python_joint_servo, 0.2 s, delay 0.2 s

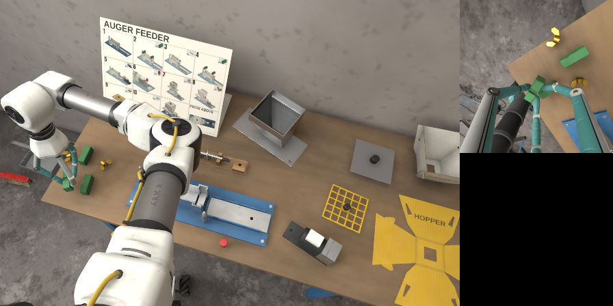R joints 65 13 -83 76 -102 88 -38, 443 88 66, -20 5 -98, 18 -98 -8, 22, tips 0 -20 202, 14 9 200, -14 8 200. Torso joints 450. Base. Camera 72 -327 933, 46 -6 -89, -5 -100 4
arm.servo_j([1.138, 0.226, -1.450, 1.333, -1.787, 1.539, -0.669])
arm.gripper.move(0.022)
arm.move_thumb(0.000, -0.020, 0.202)
arm.move_index(0.014, 0.009, 0.200)
arm.move_middle(-0.014, 0.008, 0.200)
torso.move(0.450)
base.move(0.000, 0.000, 0.000)

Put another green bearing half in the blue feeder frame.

arm.servo_j([1.145, 0.610, -1.394, 1.721, -1.746, 1.548, -0.505])
arm.gripper.move(0.007)
arm.move_thumb(0.000, -0.012, 0.200)
arm.move_index(0.011, 0.003, 0.198)
arm.move_middle(-0.011, 0.003, 0.198)
